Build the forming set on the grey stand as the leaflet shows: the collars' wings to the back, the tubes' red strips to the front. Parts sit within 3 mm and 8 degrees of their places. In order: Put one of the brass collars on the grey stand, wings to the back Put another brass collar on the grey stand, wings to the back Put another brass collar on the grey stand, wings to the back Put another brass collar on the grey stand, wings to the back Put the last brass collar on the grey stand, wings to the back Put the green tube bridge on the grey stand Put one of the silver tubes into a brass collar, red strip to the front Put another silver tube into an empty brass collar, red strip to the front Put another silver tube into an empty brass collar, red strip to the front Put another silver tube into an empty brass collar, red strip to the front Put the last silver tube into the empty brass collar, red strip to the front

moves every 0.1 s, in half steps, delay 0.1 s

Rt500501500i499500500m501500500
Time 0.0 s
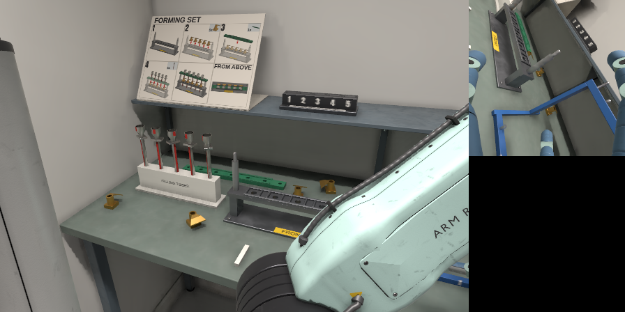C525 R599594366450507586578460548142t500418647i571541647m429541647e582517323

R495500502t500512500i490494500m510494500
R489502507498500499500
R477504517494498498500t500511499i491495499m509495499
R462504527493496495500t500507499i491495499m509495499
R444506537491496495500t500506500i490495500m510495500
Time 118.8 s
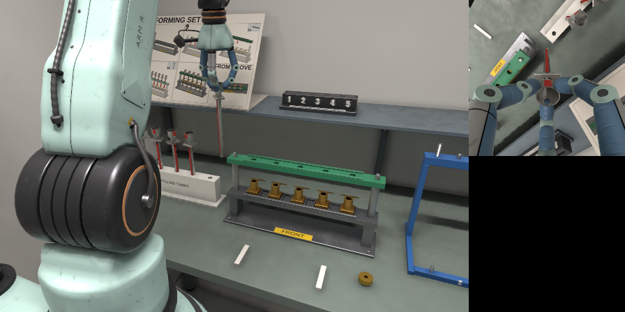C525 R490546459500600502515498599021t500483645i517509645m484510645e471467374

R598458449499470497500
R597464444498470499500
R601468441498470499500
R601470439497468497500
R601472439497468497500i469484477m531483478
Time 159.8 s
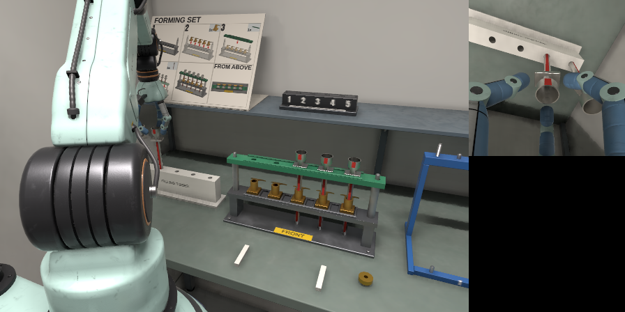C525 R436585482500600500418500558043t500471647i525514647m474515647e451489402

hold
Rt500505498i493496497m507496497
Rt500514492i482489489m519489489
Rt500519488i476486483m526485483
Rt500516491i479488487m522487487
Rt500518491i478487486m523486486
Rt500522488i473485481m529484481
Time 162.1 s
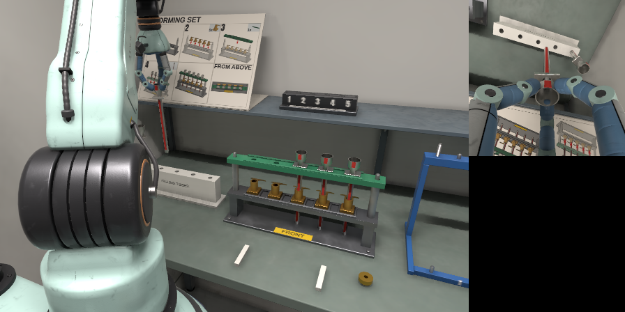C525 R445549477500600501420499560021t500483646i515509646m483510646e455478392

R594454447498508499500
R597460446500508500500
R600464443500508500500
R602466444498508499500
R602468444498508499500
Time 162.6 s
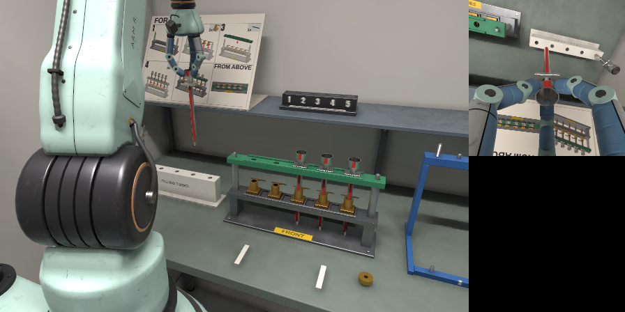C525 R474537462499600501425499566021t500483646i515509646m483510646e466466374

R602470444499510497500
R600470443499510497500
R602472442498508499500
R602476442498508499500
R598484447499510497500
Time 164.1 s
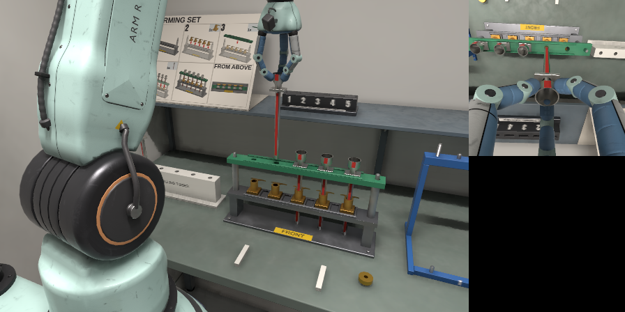C525 R524537434500600500436500577021t500483646i515509646m483510646e478462361

hold
hold
R502500501
R502502501
R501506503
R501508503
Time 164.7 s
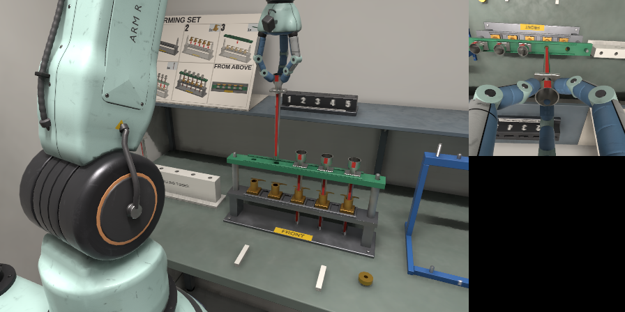C525 R524538435500600500436500577021t500483646i515509646m483510646e478462361

R501510503
R502510501
R502510501
R500510500
R500510500
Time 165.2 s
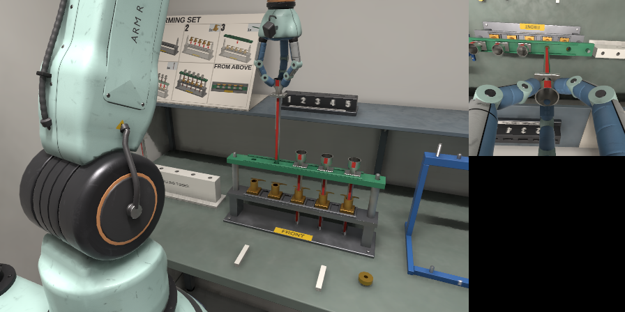C525 R524541435500600500436500577021t500483646i515509646m483510646e478462362

R500508500
hold
R500502500
hold
hold
hold
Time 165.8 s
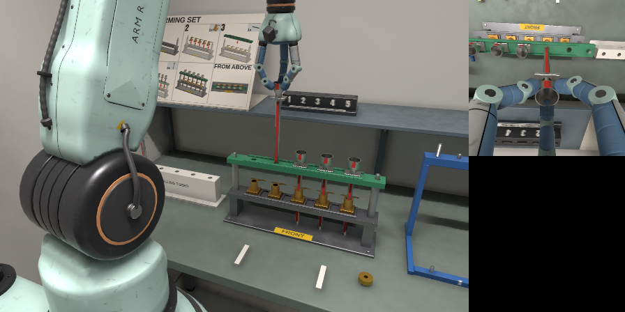C525 R524542435500600500436500577021t500483646i515509646m483510646e478463362

R499504497
R499510497
R499522497m529481479
R497532497
R499544497
R499550497
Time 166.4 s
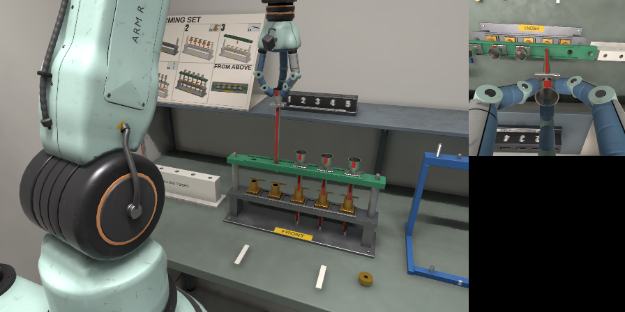C525 R524548434500600500436500577021t500483646i515509646m483510646e479463363

R500552500
R500550500
R500556500
R500562500
R500568500
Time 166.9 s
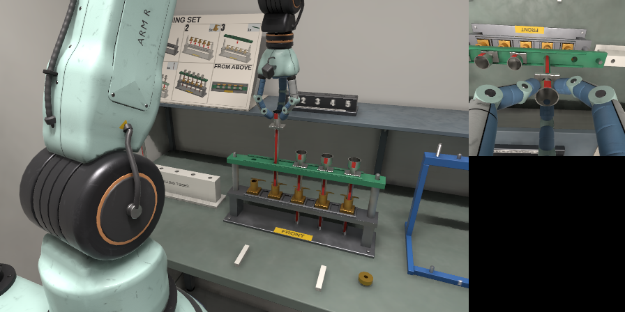C525 R524561434500600500436500577021t500483646i515509646m482510646e481465366

R500570500
R500564500
R501554498
R501540498
R500532500
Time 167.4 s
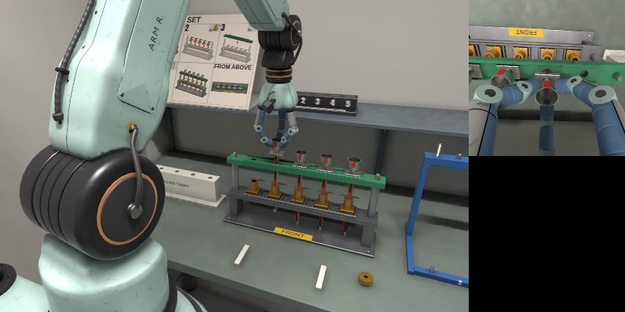C525 R524579434500600500436500577021t500483646i515509646m482510646e484469372

R500520500
R498512499
R500506500
hold
hold
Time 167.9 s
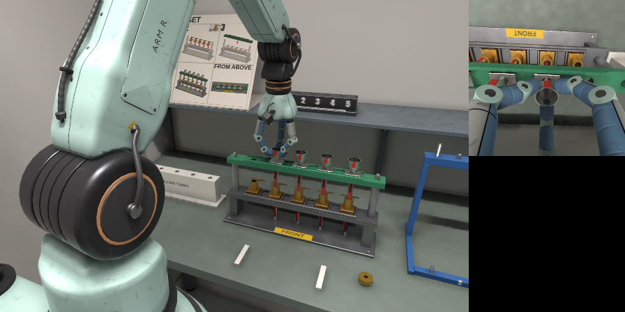C525 R524584434500600501436500577021t500483646i515509646m482510646e486470374

R500500500
hold
hold
hold
R500500500
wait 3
Rt500517492i479488487m521485487
R500502500t500505498i493496497m507495497
Rt500499500i501501500m499501500
R500504500t500497500i503502500m498502500
Rt500495500i505503500m496502500
Rt500488500i511506500m491505500
hold
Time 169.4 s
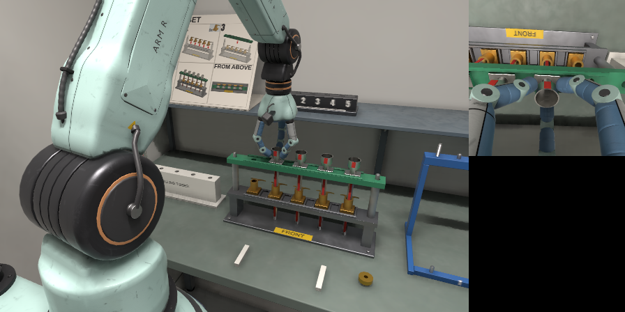C525 R524585434500600500436500577033t500476646i520512646m478513647e486470374

Rt500493500i506503500m495503500
hold
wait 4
R500498500
R500496500
R500490500
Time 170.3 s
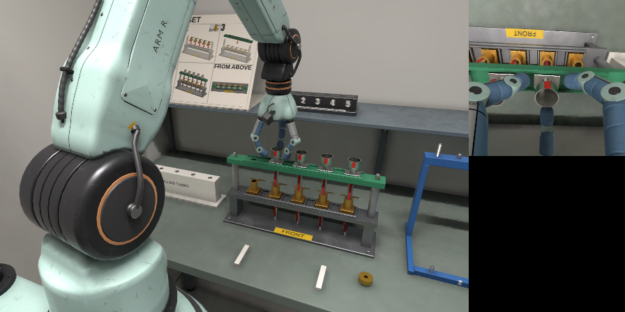C525 R524584434500600500436500577046t500469646i527515646m473516647e486470374

R500480500
R498464499
R495450502
R481446510
R466450517
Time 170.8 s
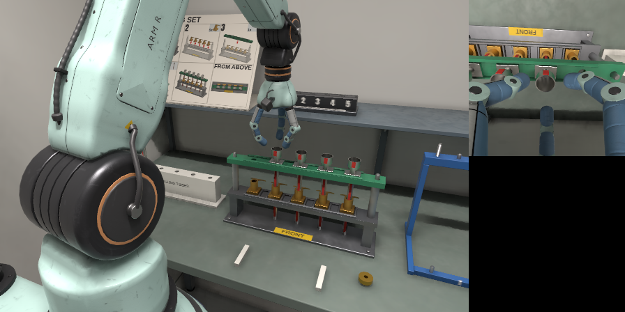C525 R523575435500600501436500577046t500469646i527515646m473516647e484468371

R447462529
R427476541
R409488552499502502500
R396494557
R390502562499502502500
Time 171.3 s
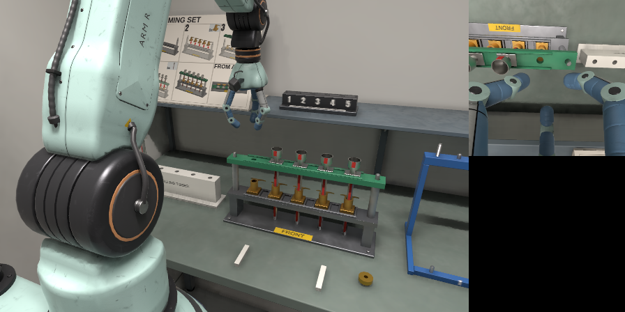C525 R504568445500600500437500577046t500469646i527515646m473516647e476466371

R391508560
R391512560
R391514560502502501500
R391516560
R390514562499502502500
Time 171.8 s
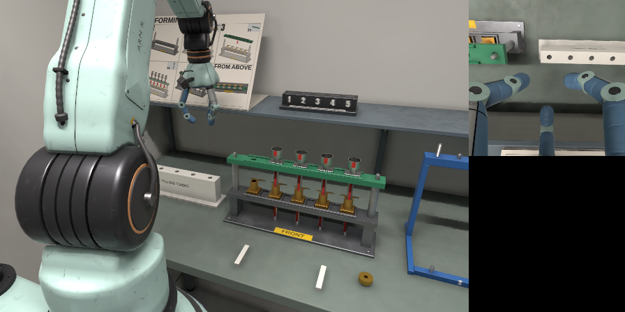C525 R471571463501600500438501579046t500469646i527515646m473516647e465471383

R390514562
R390516562501502503500
R393516559
R394514557
R403514554
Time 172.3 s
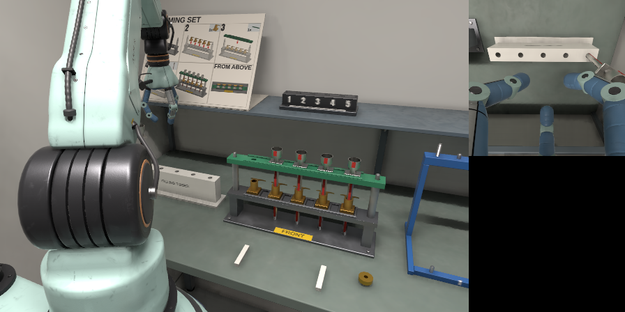C525 R444574477501600499439501579046t500469646i527515646m473516647e456480394

R414514549501502503500
R430510538
R449506528
R465504519
R479504511
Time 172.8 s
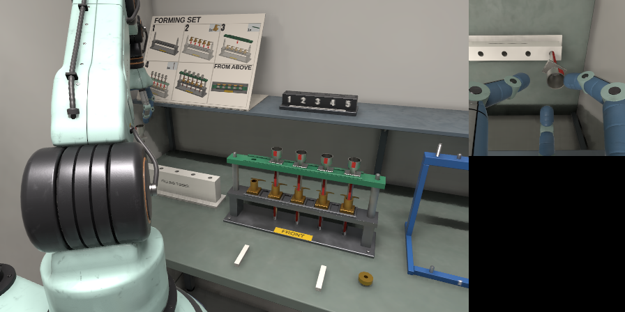C525 R424577488500600499440501580046t500469646i527515646m473516647e444495405

R492502505500500500500
hold
hold
hold
R500500500500504500500
R500500500500508500500
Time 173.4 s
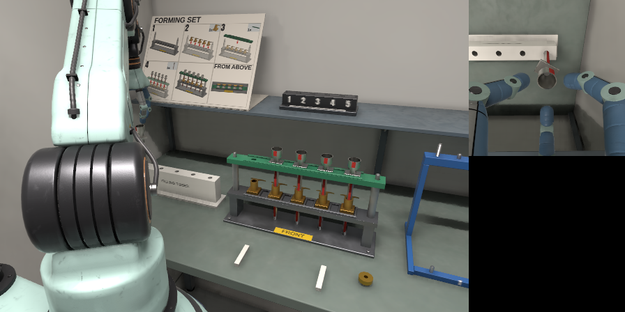C525 R422577488500600499440501580046t500469646i527515646m473516647e444496406

R500502500500512500500
R500502500500518500500
R500502500500526500500
R500504500502532501500
R501506498502534501500
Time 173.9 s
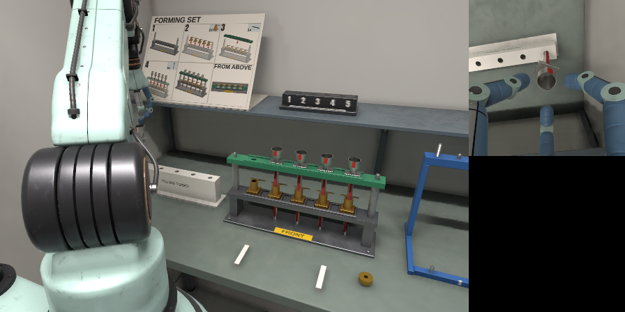C525 R422578489500600500455500590046t500469646i527515646m473516647e444496406

R501508498500534500500
R500510500500530500500
R500516500500524500500
R500522500500516500500
R500526500500510500500
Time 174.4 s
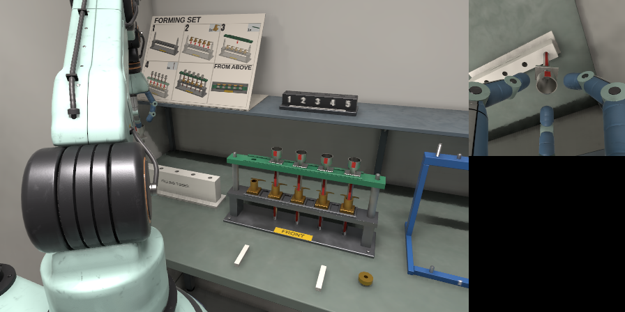C525 R422581488500600500481500598046t500469646i527515646m473516647e444496406

R500520500500506500500
R500512500
R500506500
hold
hold
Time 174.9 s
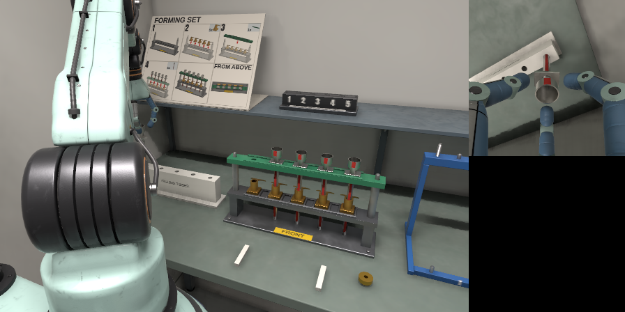C525 R422585488500600500485500599046t500469646i527515646m473516647e443497407

Rt500505500i496497500m505497500
Rt500511500i490494500m510494500
Rt500511500m510494500
Rt500508500
Rt500507498i491495497m510494496
Rt500516492i480488488m521488487
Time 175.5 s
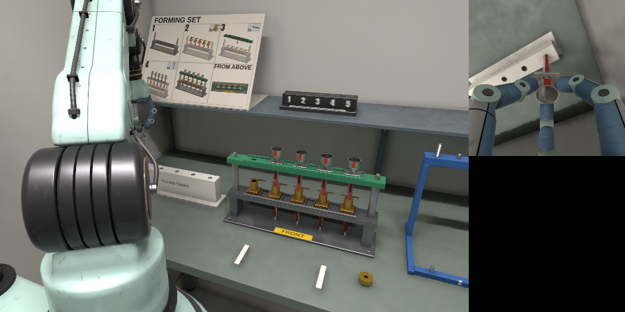C525 R422585488500600500485500599026t500480647i518510647m482511647e443497407

Rt500525486i470483478m531482477
Rt500525485i469483477m531482477
hold
hold
R500492500
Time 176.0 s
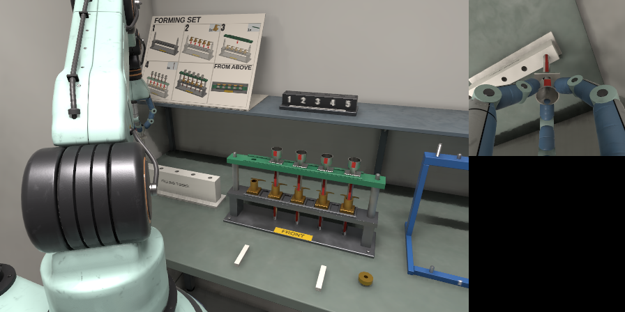C525 R422585488500600500485500599021t500482645i516509645m484510646e443497407

R500482500
R500468500
R500456500
R500446500
R501444498
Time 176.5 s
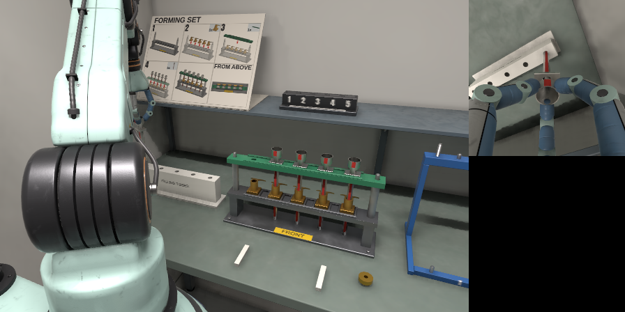C525 R422575488500600500485500599021t500482645i516509645m484510646e444495405

R501444498
R501442498
R503438497
R508434495500498500500
R524434487500494500500
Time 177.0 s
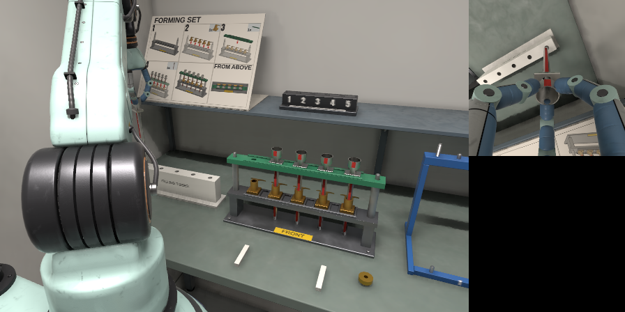C525 R423561488500600500485500599021t500482645i516509645m484510646e444492403

R542438477500492500500
R564442464500490500500
R579446454500486500500
R591450448498484499500
R595458445498484499500
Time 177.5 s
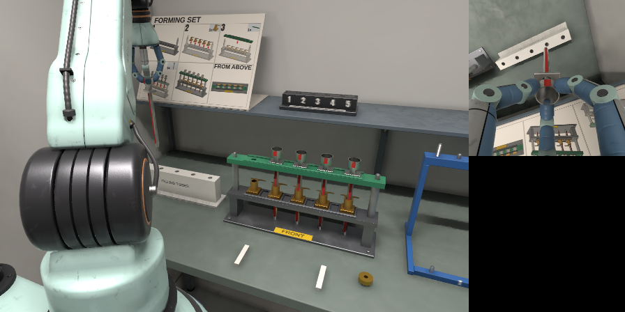C525 R439545479500600501475499597021t500482645i516509645m484510646e452480394

R597462446501482498500
R599466445501482498500
R600468443498482499500
R602468444498482499500
R601470446499482497500
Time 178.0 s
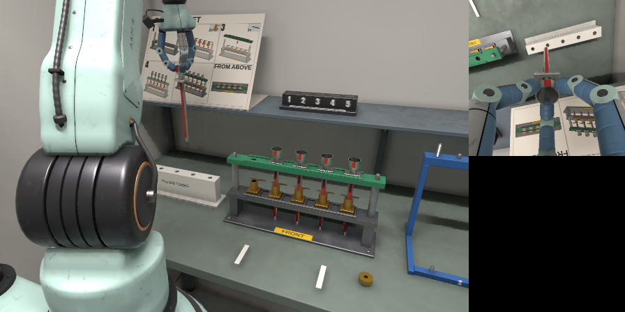C525 R466535465499600501459499591021t500482645i516509645m484510646e463468378

R602472444499482497500
R602476444499482497500
R602478444499482497500
R594486447499484497500
R588496453498486499500
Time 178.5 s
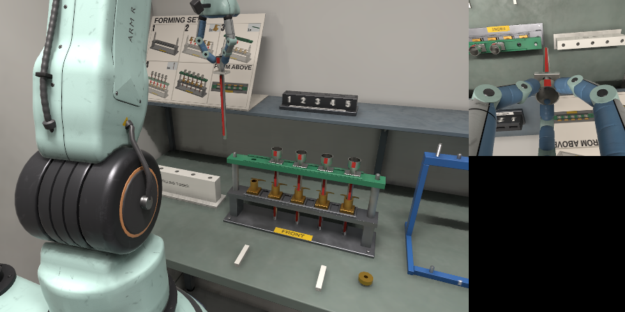C525 R494529450500600501444499583021t500482645i516509645m484510646e470462366

R571508462498488499500
R555518471499490497500
R535528481499492497500
R519536488
R508532495
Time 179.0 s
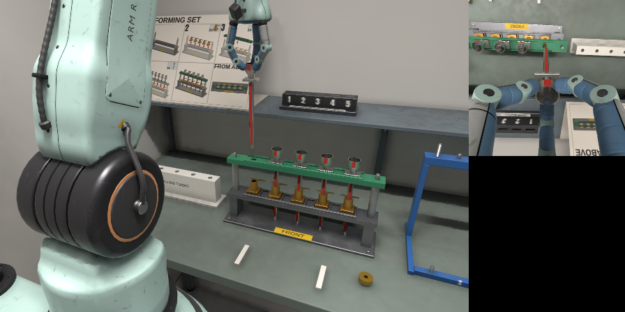C525 R509533441500600500436500577021t500482645i516509645m484510646e473461362

R503522499
hold
hold
hold
R499500502
R499502502
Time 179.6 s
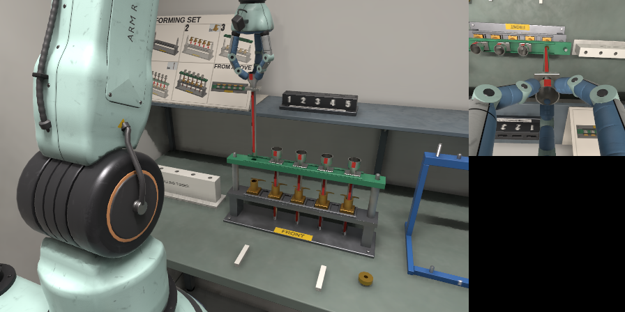C525 R510537441500600500436500577021t500482645i516509645m484510646e474462362

R499506502t500523487i469484478
R497508501
R497510501
R499510502
R499512502
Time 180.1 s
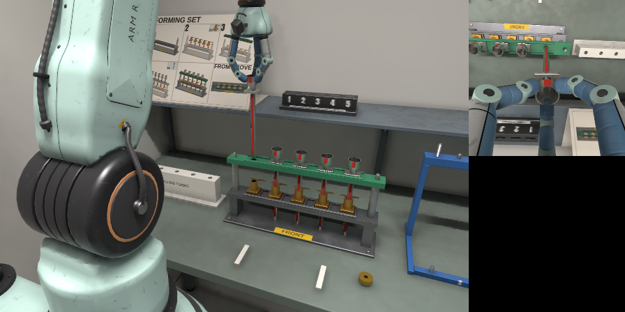C525 R509539441500600500436500577021t500482645i516509645m483510646e474462362

R500510500
R500508500
R500506500
R500504500
hold
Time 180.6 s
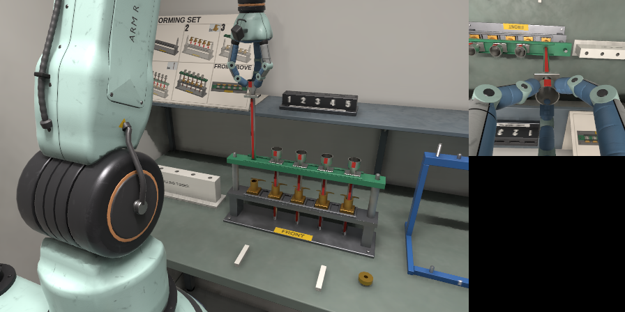C525 R509542441500600500436500577021t500482645i516509645m483510646e474462363

hold
R501504498
R501512498500502500500
R501522496500504500500
R501532496500506500500
R503542497i469485477
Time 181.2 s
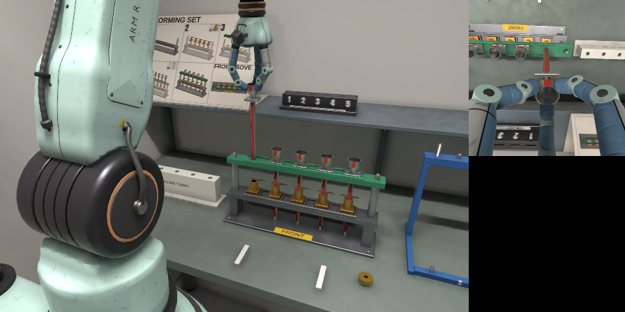C525 R510546441500600500438500578021t500482645i516509645m483510646e474462363

R501550498500502500500
R501552498
R500552500
R500556500
R500562500
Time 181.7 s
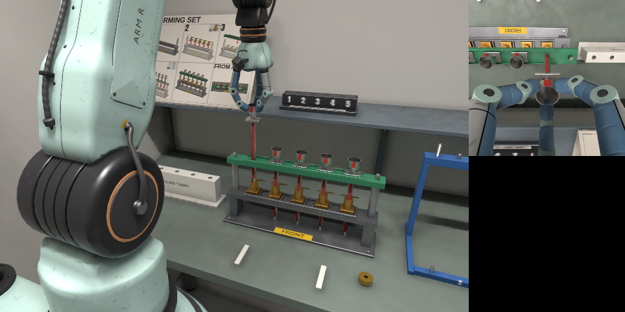C525 R510558441500600500439500579021t500482645i516509645m483509646e476464366

R500568500
R500570500
R500564500
R500552500
R500542500
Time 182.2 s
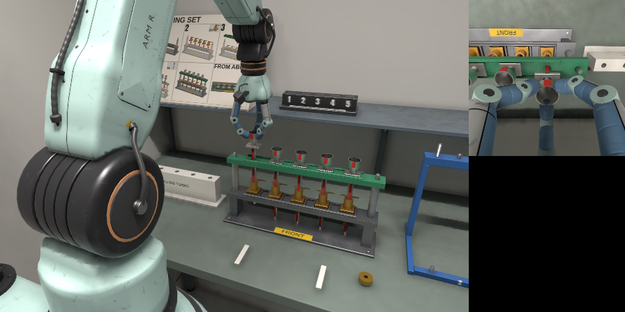C525 R510576441500600500439500579021t500482645i516509645m483509646e479467373

R500532500
R500520500
R500512500
R500506500
hold
